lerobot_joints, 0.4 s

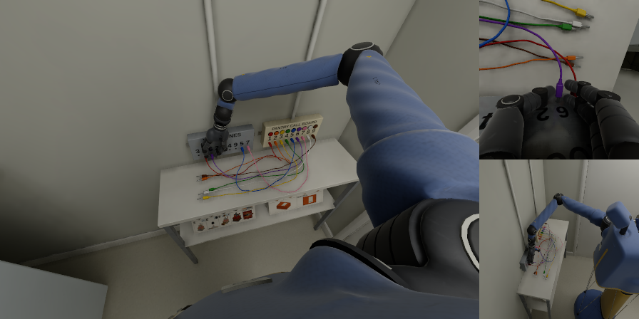R joints 92 41 -108 103 -57 2 65, 776 -143 126, 6 29 -96, 7 95 29, 14, tips 0 -18 176, 15 19 178, -15 18 178. Torso joints 846. Base. Head -22 48. Camera 131 -36 799, 62 -25 -75, -37 -93 0
{"j1.pos": 91.8, "j2.pos": 41.3, "j3.pos": -107.6, "j4.pos": 102.6, "j5.pos": -57.4, "j6.pos": 2.3, "j7.pos": 65.4, "grip.pos": 9, "thumb_x.pos": 0.0, "thumb_y.pos": -18.0, "thumb_z.pos": 175.8, "index_x.pos": 15.2, "index_y.pos": 18.8, "index_z.pos": 177.8, "middle_x.pos": -15.2, "middle_y.pos": 18.1, "middle_z.pos": 178.0, "t1.pos": 845.7, "forward.pos": 0.0, "left.pos": 0.0, "turn_left.pos": 0.0, "pan.pos": -22.0, "tilt.pos": 47.9}

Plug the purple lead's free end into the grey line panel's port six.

{"j1.pos": 93.8, "j2.pos": 40.2, "j3.pos": -108.3, "j4.pos": 106.0, "j5.pos": -61.6, "j6.pos": -0.7, "j7.pos": 70.1, "grip.pos": 11, "thumb_x.pos": 0.0, "thumb_y.pos": -20.6, "thumb_z.pos": 175.8, "index_x.pos": 15.2, "index_y.pos": 19.4, "index_z.pos": 177.8, "middle_x.pos": -15.2, "middle_y.pos": 19.7, "middle_z.pos": 178.0, "t1.pos": 846.1, "forward.pos": 0.0, "left.pos": 0.1, "turn_left.pos": 0.0, "pan.pos": -22.0, "tilt.pos": 47.9}
